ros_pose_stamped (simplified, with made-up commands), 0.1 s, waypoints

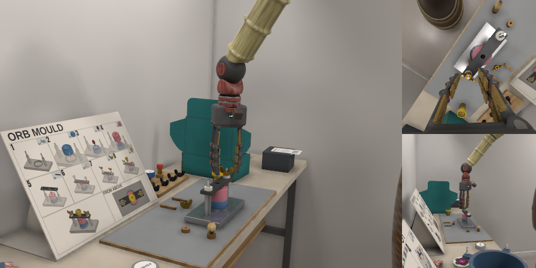R 689 92 951, 0 0 -100, 34 94 0, 50. Camera -197 811 1259, 80 -57 -19, -57 -82 4
pose: {position: {x: 0.6889, y: 0.0919, z: 0.9513}, orientation: {x: 0.172, y: 0.985, z: -0.001, w: 0.002}}
gripper: {position: 0.0504}

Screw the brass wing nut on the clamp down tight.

pose: {position: {x: 0.6887, y: 0.0925, z: 0.9513}, orientation: {x: -0.091, y: 0.996, z: -0.001, w: 0.000}}
gripper: {position: 0.0214}
